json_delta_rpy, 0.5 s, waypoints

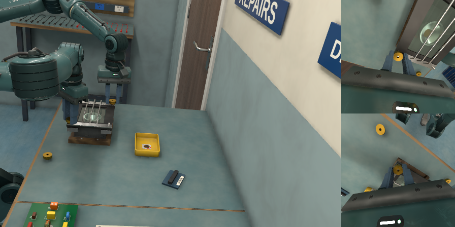R 386 -100 92, -1 0 -100, -56 83 0, 24. L 535 29 91, -1 -1 -100, -100 3 1, 24. Base. Camera 358 -1065 623, 31 84 -45, 95 -28 13

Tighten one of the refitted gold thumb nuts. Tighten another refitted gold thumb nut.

{"right": {"position": {"x": -0.1, "y": 0.2, "z": -0.1}, "rotation": {"roll": -0.5, "pitch": -0.4, "yaw": -64.6}, "grip": 0.13}, "left": {"position": {"x": 0.0, "y": 0.1, "z": 0.0}, "rotation": {"roll": -0.3, "pitch": -0.9, "yaw": -64.8}, "grip": 0.13}, "base": {"forward": 0.0, "left": 0.1, "turn_left": 0.0}}
